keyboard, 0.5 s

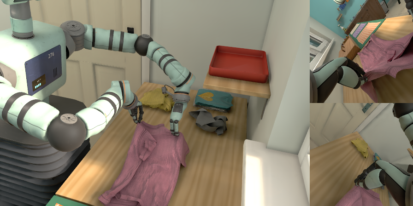R -59 603 857, 10 99 -4, 43 0 90, 0, tips 11 36 104, 18 36 103, 3 41 106. L 94 603 786, 9 100 -3, 27 0 96, 0, tips 14 -37 102, 17 -49 105, 3 -47 104. Base. Camera 723, 1 52 86, 100 -2 0

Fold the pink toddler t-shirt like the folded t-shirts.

R> d16 r20 w22 k1 q1 l2 L> d19 r21 w14 q4 l1
